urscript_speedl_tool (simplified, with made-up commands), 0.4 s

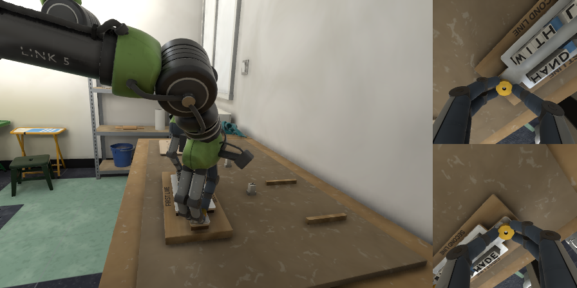R -15 220 347, -1 100 -1, -40 -1 -91, 18, tips 0 -18 144, 12 16 146, -12 18 146. L -74 220 565, 2 100 1, -56 2 -83, 19, tips 0 19 145, 12 -16 145, -12 -17 146. Base. Camera 1080, 2 27 96, 100 -7 0

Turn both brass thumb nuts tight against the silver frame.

right: speedl(in_tool([0.001, -0.001, -0.001, 0.01, 0.00, 0.55]), a=5)
right: rq_move(249)
right: set_thumb([0.000, -0.002, 0.002])
right: set_index([0.000, 0.000, 0.000])
right: set_middle([0.000, 0.000, 0.000])
left: speedl(in_tool([0.000, 0.000, -0.001, -0.01, -0.02, 0.54]), a=5)
left: rq_move(247)
left: set_thumb([0.000, 0.006, 0.001])
left: set_index([0.000, -0.002, 0.002])
left: set_middle([0.000, -0.004, 0.000])
set_base([0.000, 0.000, 0.000])
